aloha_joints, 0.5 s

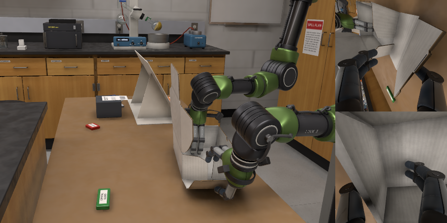R joints -28 7 87 -39 -111 -68, 469 -98 21, 5 -3 -100, 3 100 -3, 60, tips 0 -39 145, 12 38 146, -12 38 146. L joints 19 0 97 17 -99 -96, 473 204 69, 17 -82 -55, -10 54 -84, 61, tips 0 40 145, 12 -38 147, -12 -37 147. Torso joints 638. Base. Camera 692 947 464, -12 -95 -29, -99 11 3
[0.338, 0.005, 1.692, 0.292, -1.724, -1.668, 0.48, 0.000, 0.040, 0.145, 0.012, -0.038, 0.147, -0.012, -0.037, 0.147, -0.483, 0.129, 1.518, -0.688, -1.931, -1.192, 0.48, 0.000, -0.039, 0.145, 0.012, 0.038, 0.146, -0.012, 0.038, 0.146, 0.638, 0.000, 0.000, 0.000]

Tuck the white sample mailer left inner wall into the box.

[0.236, 0.192, 1.596, 0.318, -1.849, -1.734, 0.38, 0.000, 0.038, 0.146, 0.012, -0.037, 0.147, -0.012, -0.037, 0.147, -0.496, 0.133, 1.482, -0.702, -1.922, -1.164, 0.55, 0.000, -0.038, 0.146, 0.012, 0.055, 0.148, -0.012, 0.039, 0.147, 0.637, 0.000, 0.000, 0.000]
